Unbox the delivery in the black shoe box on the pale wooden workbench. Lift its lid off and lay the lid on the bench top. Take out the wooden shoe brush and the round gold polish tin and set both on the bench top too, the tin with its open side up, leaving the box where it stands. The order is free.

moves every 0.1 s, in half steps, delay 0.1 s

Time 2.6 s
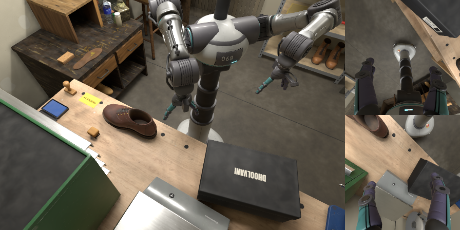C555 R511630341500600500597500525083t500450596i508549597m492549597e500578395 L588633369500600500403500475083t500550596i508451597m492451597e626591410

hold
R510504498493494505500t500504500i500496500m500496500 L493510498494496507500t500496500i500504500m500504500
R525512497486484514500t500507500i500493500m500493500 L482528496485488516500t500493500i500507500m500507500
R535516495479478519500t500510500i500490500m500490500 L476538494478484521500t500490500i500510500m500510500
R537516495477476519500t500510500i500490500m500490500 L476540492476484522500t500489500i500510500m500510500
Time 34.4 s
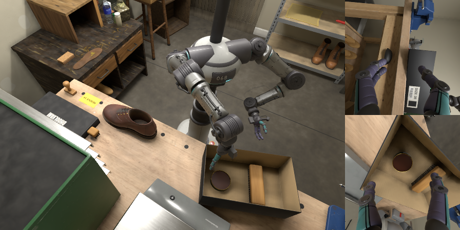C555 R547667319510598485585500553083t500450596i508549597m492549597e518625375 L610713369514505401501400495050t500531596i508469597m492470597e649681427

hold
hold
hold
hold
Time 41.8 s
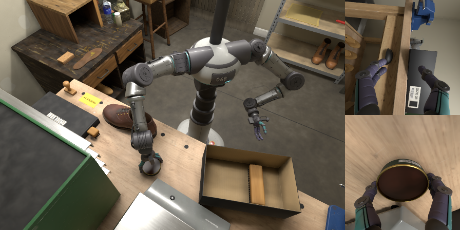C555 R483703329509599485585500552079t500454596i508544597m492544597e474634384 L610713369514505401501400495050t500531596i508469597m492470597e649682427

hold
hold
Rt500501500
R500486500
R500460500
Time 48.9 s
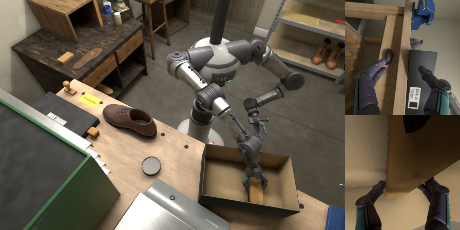C555 R581697305524578442597484519048t500468596i508529597m492526597e540651375 L610713369514505401501400495050t500531596i508469597m492470597e649682427

hold
Rt500525494i500480496m500480495
hold
hold
R499482503
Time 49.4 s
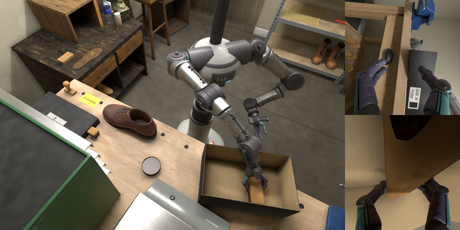C555 R581697305524578442597484519046t500470596i508528596m492525597e540651375 L610713369514505401501400495050t500531596i508469597m492470597e649682427

R498460505
R497430508
R493408511
R493398511
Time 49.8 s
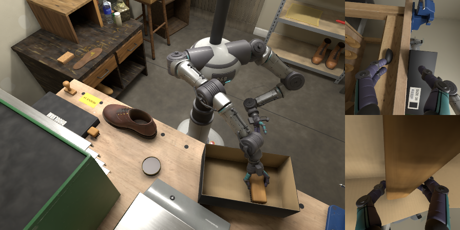C555 R581688306524578442597484519045t500470596i508528597m492525597e539644375 L610713369514505401501400495050t500531596i508469597m492470597e649682427

R490400512
R470414518500504500500
R450432525500508500500
R427462534500510500500e446418533
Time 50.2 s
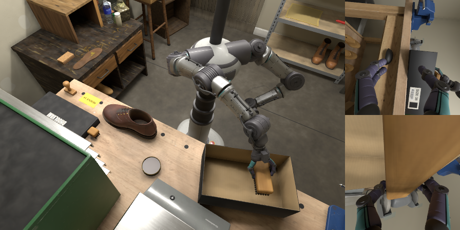C555 R577667309524578442597484518045t500470596i508528597m492525597e535629379 L610713369514505401501400495050t500531596i508469597m492470597e649682427

R410490538500514500500
R402502541502514499500
R403504543502514499500
R403504543501516502500
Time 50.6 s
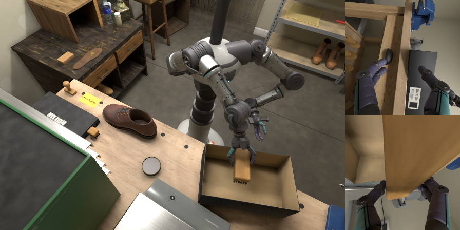C555 R559663317518578440598483508045t500470596i508528597m492525597e524612388 L610713369514505401501400495050t500531596i508469597m492470597e649682427

R402504541501516502500
R404502540500514500500
R402502541500514500500
R402504541503516501500
